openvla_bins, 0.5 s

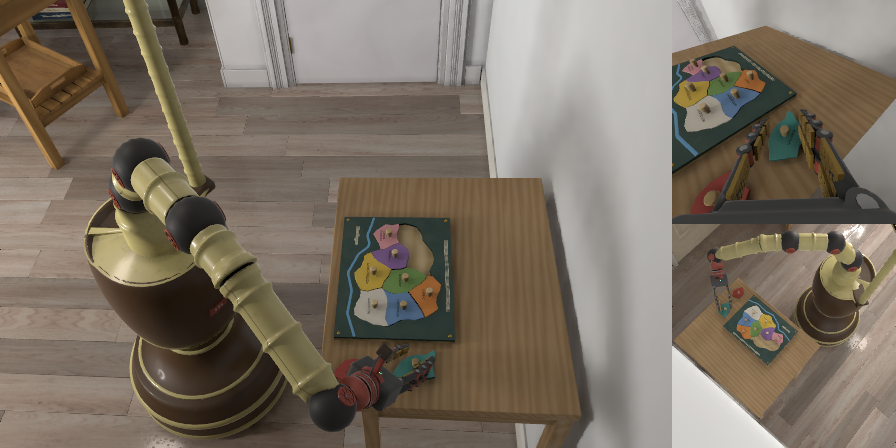R 158 277 1310, 59 -12 80, 74 48 -47, 48. Camera 1239, -8 -63 -77

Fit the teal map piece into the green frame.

128 129 129 128 128 128 0
